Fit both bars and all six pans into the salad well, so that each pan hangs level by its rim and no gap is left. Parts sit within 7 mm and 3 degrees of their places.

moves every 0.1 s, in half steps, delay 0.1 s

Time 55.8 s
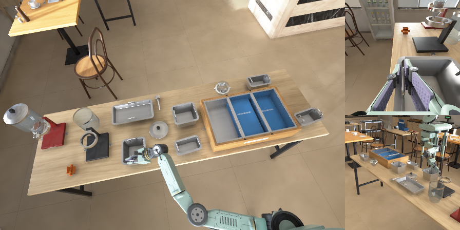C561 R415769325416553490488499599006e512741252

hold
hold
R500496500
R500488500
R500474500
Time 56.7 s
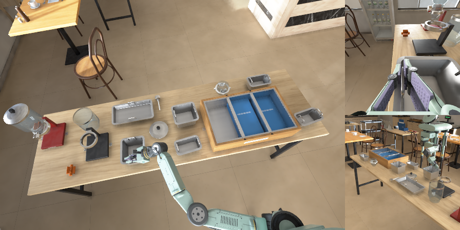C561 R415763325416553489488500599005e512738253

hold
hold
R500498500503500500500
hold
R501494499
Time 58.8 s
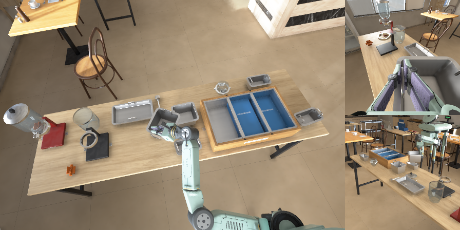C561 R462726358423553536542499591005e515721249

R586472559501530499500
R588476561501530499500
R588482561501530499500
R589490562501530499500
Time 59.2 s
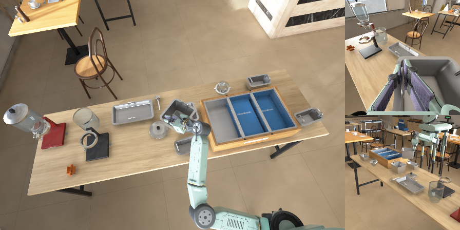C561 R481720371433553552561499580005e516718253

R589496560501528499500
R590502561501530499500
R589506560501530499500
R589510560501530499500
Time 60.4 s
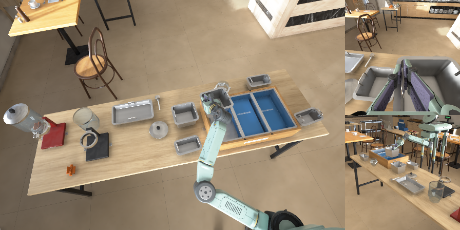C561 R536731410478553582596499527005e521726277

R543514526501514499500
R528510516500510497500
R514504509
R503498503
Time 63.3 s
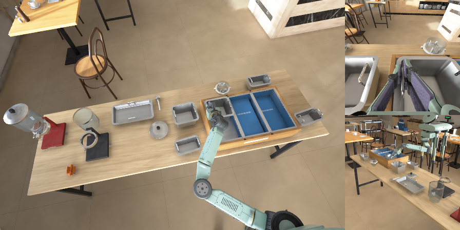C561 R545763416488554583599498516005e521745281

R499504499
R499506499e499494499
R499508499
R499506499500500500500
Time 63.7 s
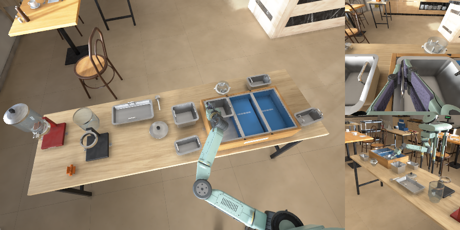C561 R544764416487553583599498517005e521745281

R500504500
hold
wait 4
R501500499500500500518
R501498499
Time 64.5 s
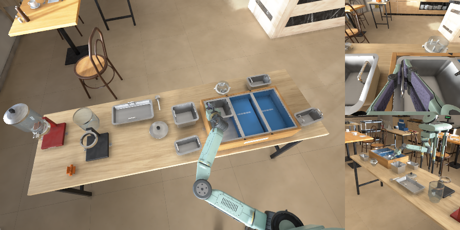C561 R544765416486553584599499517005e521746281

R500496500
R499496501
R500492500
R500484500
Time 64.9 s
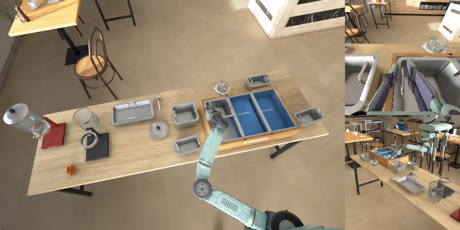C561 R544764416486553584599499517024e521745281

R499468499
R499452499
R495440494
R491434487
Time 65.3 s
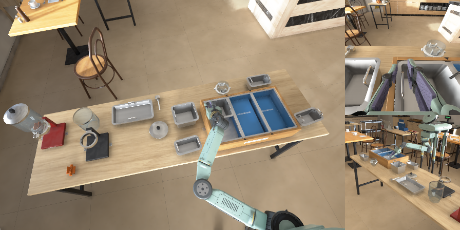C561 R544758415486553584599498517024e521742281

R477440472499498499500
R467456457497498500500
R453474440497496500500
R443490428497496500500
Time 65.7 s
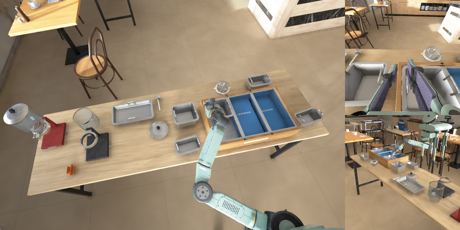C561 R540746410486554583598498518024e519736276

R437502419497496500500
R433508415496496501500
R433512415494498500500
R431516414496498498500
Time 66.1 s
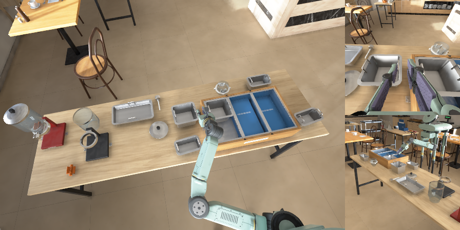C561 R527745393483556581598499521024e513736260

R432520413496496498500
R433520415496496498500
R433524415494496500500
R433526417494496500500e503516419
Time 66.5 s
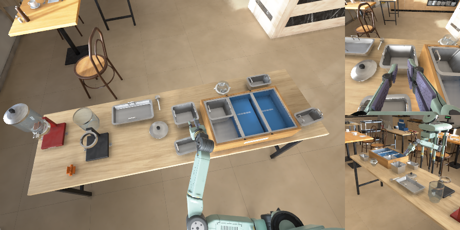C561 R513748374482558580597499523024e511741240

R437530419496496498500e505518420
R439530421497496500500
R445526428497498500500
R453524440496498498500
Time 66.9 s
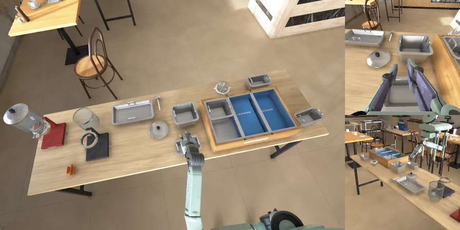C561 R499754356479560577597500526024e512746223

R463518456
R473514468497498500500
R485508481
R492504491
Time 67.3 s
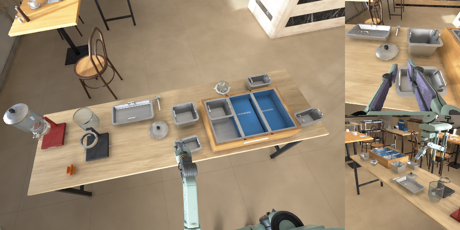C561 R491758346479561576596500527024e515749214

R499502499
hold
R500500500
hold
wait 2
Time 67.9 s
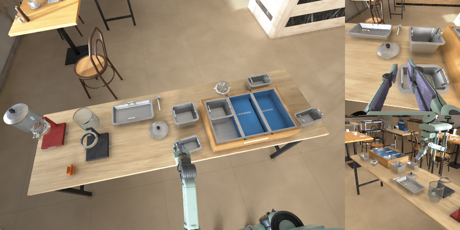C561 R490759344478562576596500527024e515750213

R500510506
R498522513
R493540522
R492552526
R493556528
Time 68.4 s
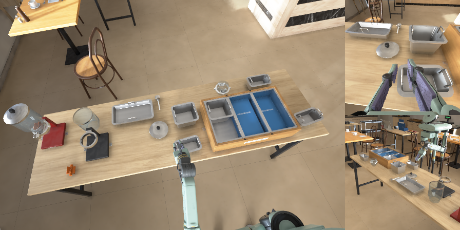C561 R489764347479562576596500527024e514752215

R495550524
R496544517
R497534511
R498524507
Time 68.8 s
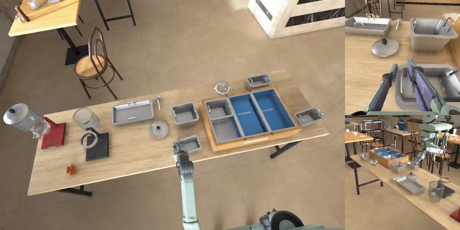C561 R488774352479562576596500527024e514758219

R500512503
hold
hold
hold
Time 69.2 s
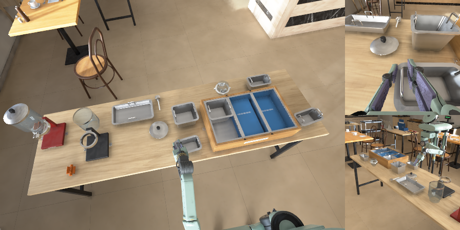C561 R488778353478561576596500527024e514759219

R500502500500500500476
hold
hold
hold
hold
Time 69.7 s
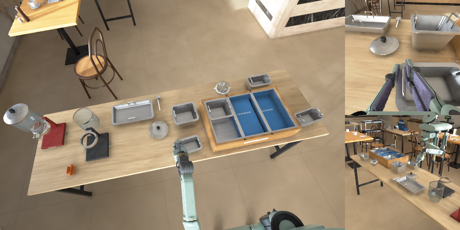C561 R488778353478561576596500527011e514760219

R497500500
hold
hold
R500496500
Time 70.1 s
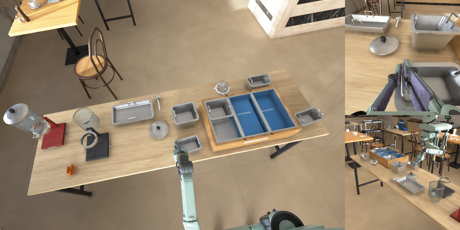C561 R488778353479561576596500527005e514760219

R500488500
R500476500
R500462500
R500460500
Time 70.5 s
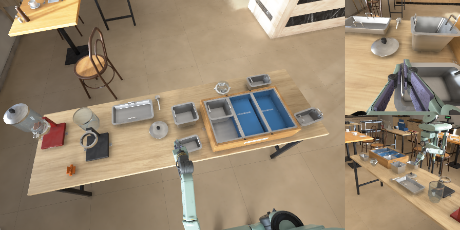C561 R488775353478561576596500527005e514758219

R501470499
R500482500
hold
hold
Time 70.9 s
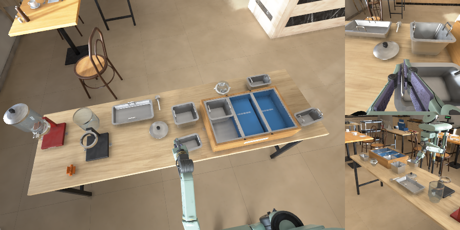C561 R488769353478562576596500527005e513755220

hold
R501490499
R501478499
R500462500
R501448501
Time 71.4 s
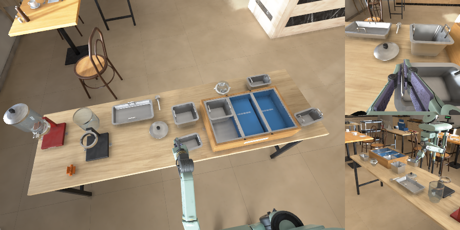C561 R488766353478561576596500527005e513753220

R507432505
R517426509
R533428519
R548434529
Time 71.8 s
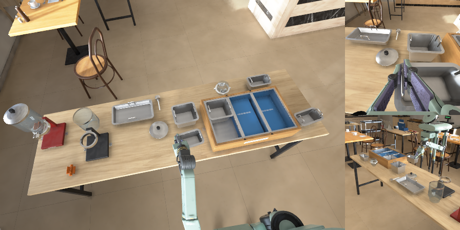C561 R490752355478561576596500527005e512746223

R566444540500502500500
R580452546
R590458551501502499500
R591462553501504499500
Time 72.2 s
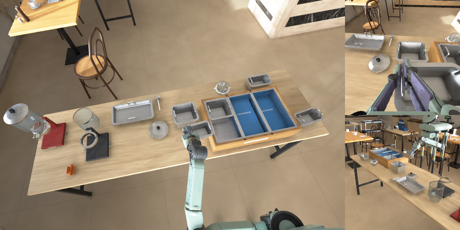C561 R505740364479562576596501527005e512736231

R592464554
R594466556500502497500
R595468554500502497500
R595470554
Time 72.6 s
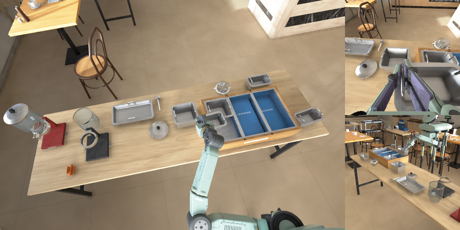C561 R525733376481562576597500525005e513727245

R595474554500502500500
R594478556500504500500
R598480557
R598482557501502499500
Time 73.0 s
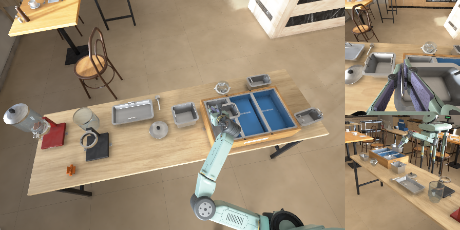C561 R546728388482562577597500523005e518718261

R599484556501502499500
R596488556501504499500
R598494557
R596498556e552504585
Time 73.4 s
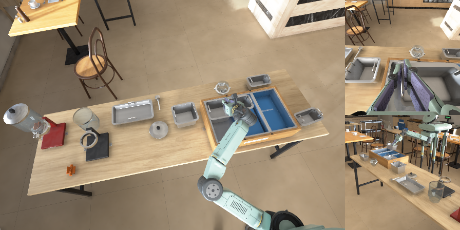C561 R566725400483562577598500522005e527712279

R599500556501502499500e558514588
R599506559
R598508557501504499500
R595508554
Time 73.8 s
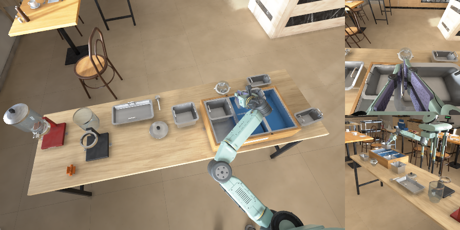C561 R588726413484562577598499521005e539713297

R595512554
R596516556501502499500
R598518557501504499500
R595520554
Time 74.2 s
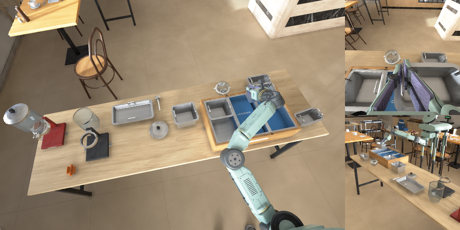C561 R608729425485561578598499519005e556713311

R585526550
R576534545501504499500
R559546535
R538558525
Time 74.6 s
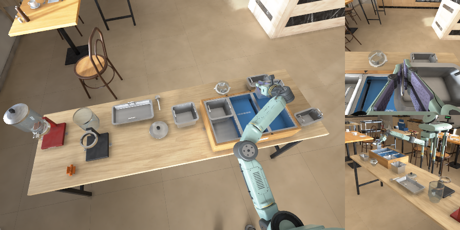C561 R626736436487561578598499517005e574717321

R521568514
R508576506
R501574501
R500564500
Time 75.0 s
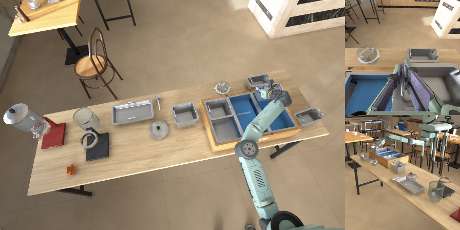C561 R631751438487561578599499517005e578724324

R499550499
R500534500
R500520500
R501510499
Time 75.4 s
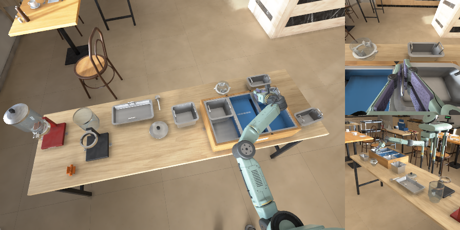C561 R631761439487561578599499517005e576729325

R499502499499500499500
hold
R500498500
hold
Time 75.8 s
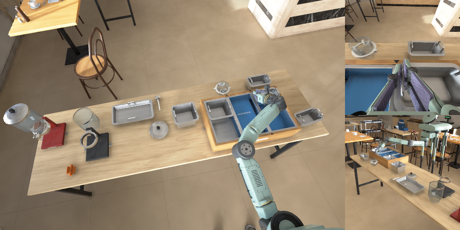C561 R630762438488562578599499517005e576730325

R501498499500500500500
hold
hold
R500502500
R500504500
